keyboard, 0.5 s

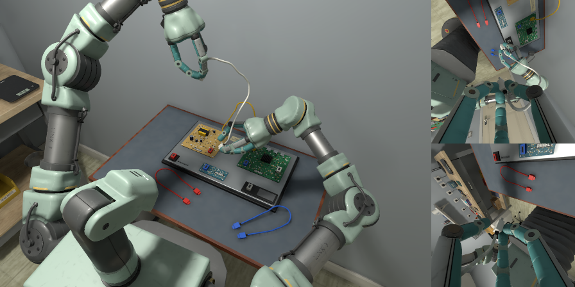R 35 623 607, -81 59 0, 28 38 -88, 18, tips 0 -34 146, 8 4 147, -7 4 147. L -33 367 620, 34 93 -15, 40 0 91, 6, tips 0 11 148, 7 -9 146, -6 -9 145. Base. Camera 1744, 1 71 71, 100 -1 0

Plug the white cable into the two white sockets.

R> x18 thumb 0 32 -3 index -3 -2 -2 middle 3 -2 -2 L> z23
